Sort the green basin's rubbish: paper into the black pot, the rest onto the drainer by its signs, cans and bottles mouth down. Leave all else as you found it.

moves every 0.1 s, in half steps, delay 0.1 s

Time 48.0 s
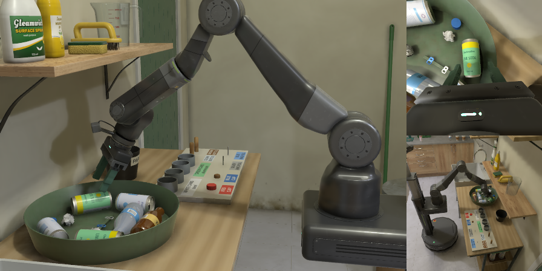C514 R425610564450586495456479587063e514492538

R495532497
R493540498500500500500
R490544498
R490542498
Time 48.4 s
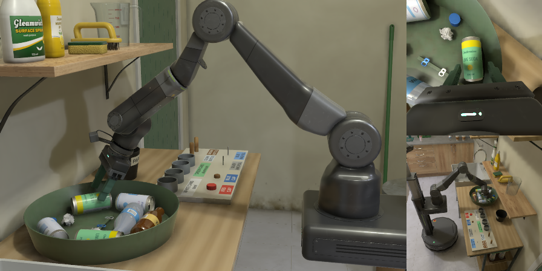C514 R423619563451587496456479587063e509498539

R493532498
R497522500
R497512500
R499508498
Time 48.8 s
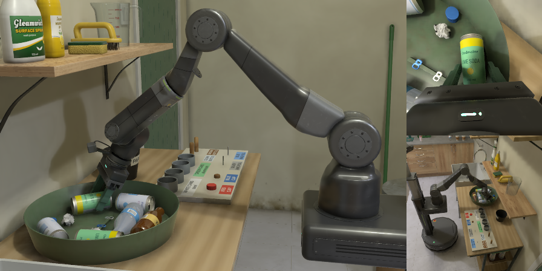C514 R422624563450587496456479587063e506502539

hold
hold
R503496500500500500485
hold
hold
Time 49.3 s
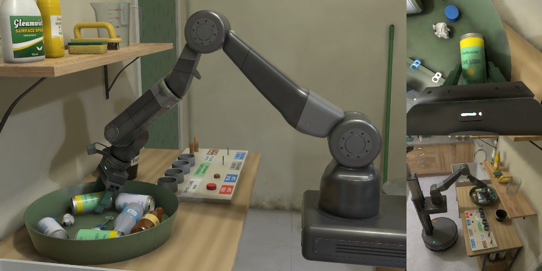C514 R422624563451587496456479587063e506502539

hold
hold
hold
hold
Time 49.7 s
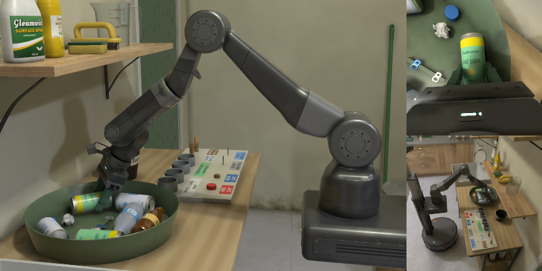C514 R422624563451587496456479587051e506502539

hold
R503480500
R507460499
R517444501502498499500
R528438502503496497500
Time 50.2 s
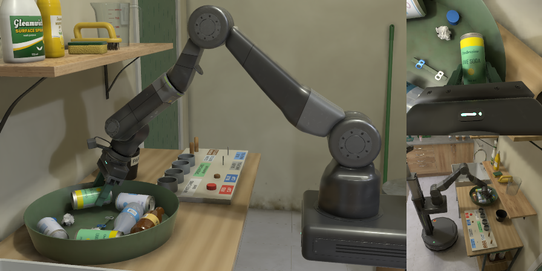C514 R424615563451587496455479587051e509497539

R552428508512490492500
R576422513518482484500
R591424519526478478500
R595434526532476472500
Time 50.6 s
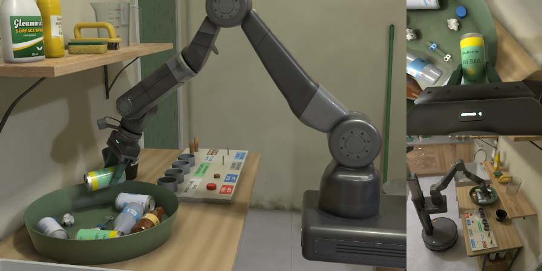C514 R440600567462592503441473576051e522484536

R596442533533476468500
R597450540535478467500
R596460551535480464500
R594472561536484463500
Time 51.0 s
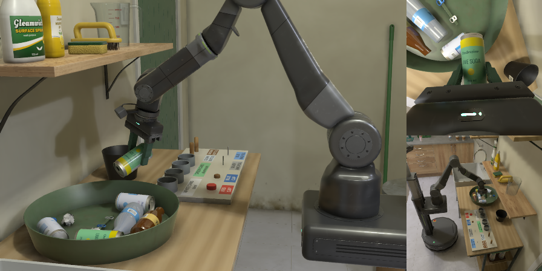C514 R457591574480596520426472561051e533475534

R587486575537488460500
R578498586538492458500
R565506598538494458500
R552510604538494458500
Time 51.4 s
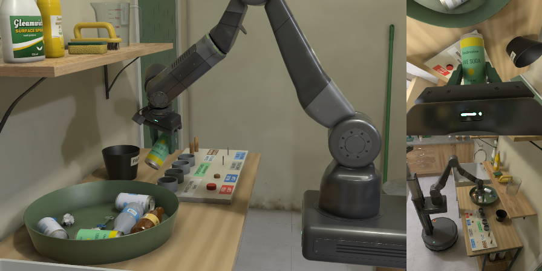C514 R475590595509588547414483548051e532476537

R534510608539494460500
R518510612539496463500
R505508615541496464500
R500508615542496466500
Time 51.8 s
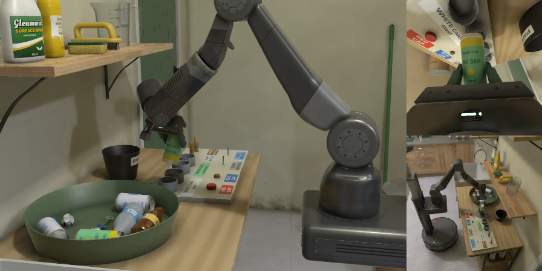C514 R478592618528566569409495542051e521487546

R500512609537498473500
R505518600530500479500
R512522580519502486500
R515524559512504492500
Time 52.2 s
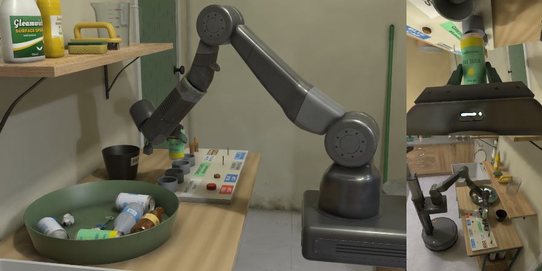C514 R479595636537549579409500542051e512501558

R512518535507504496500
R510510518
R507502505500502500500
R503498500
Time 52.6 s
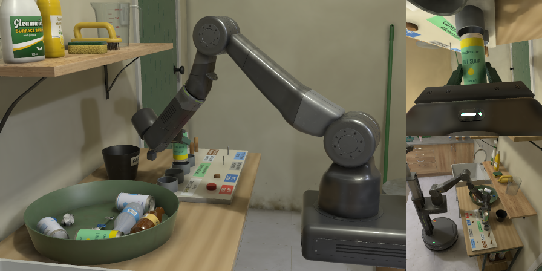C514 R481598641539546580410500544051e511505562

hold
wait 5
R502498496
hold
hold
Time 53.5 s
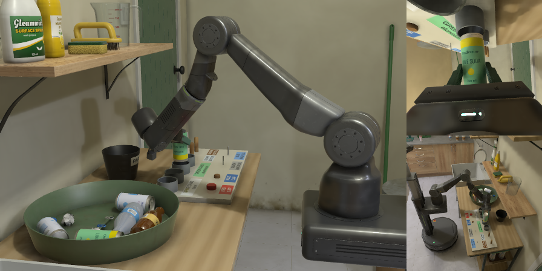C514 R481598641539546579410500545051e511505562

hold
R502502499
R502504499502500499500
R502508499
R502510499
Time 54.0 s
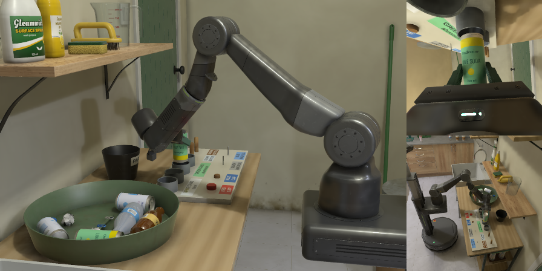C514 R481599641540546580410500545051e511506562

R502514499
R502518499
R502526499
R502532499
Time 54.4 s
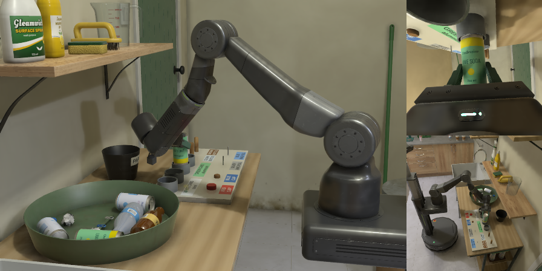C514 R481603641540546580410500545051e509509563

R503530497
R503520497
R502510499
R502506499
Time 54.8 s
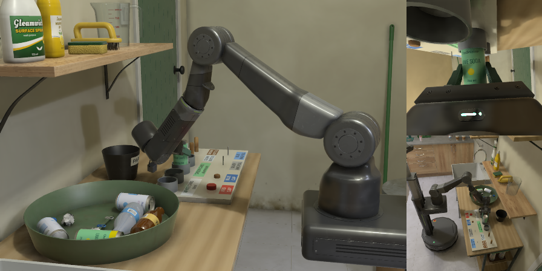C514 R481608641540546580410500545051e507512564

hold
R500500497
hold
hold
R502500499500500500518
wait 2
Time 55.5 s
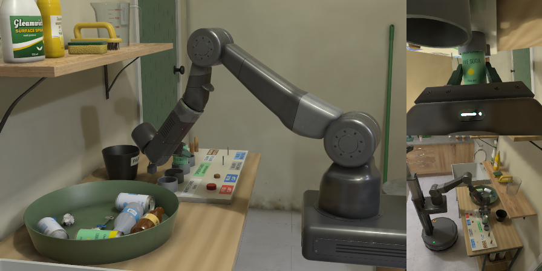C514 R480609641540546580411500545051e507513564

hold
hold
hold
hold
hold
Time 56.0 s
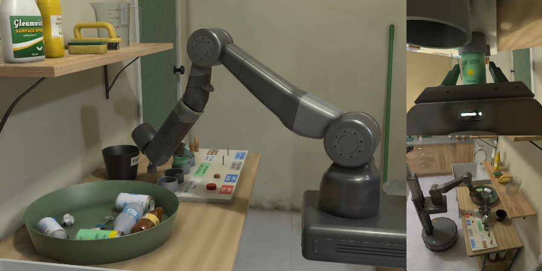C514 R480609641540546580410500545069e507513564

R495484486
R488472468
R478460448500496503500
R467456433497494503500
